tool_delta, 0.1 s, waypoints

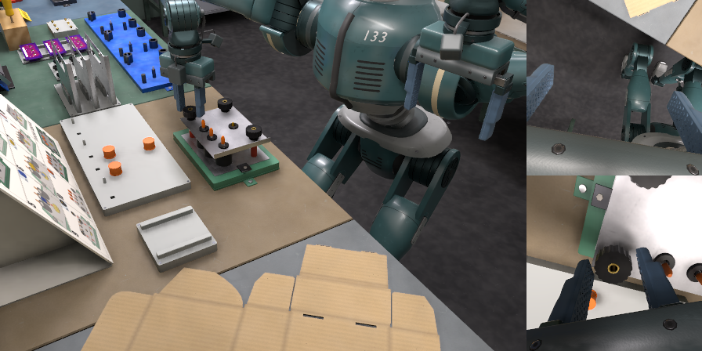R -159 562 1007, 0 100 0, 87 0 -50, 42. L 268 374 652, 0 100 0, -70 0 71, 110. Base. Camera 657, 0 60 80, 100 0 0

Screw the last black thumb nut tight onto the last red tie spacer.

R500500500501500469500 L501500500 B500500500
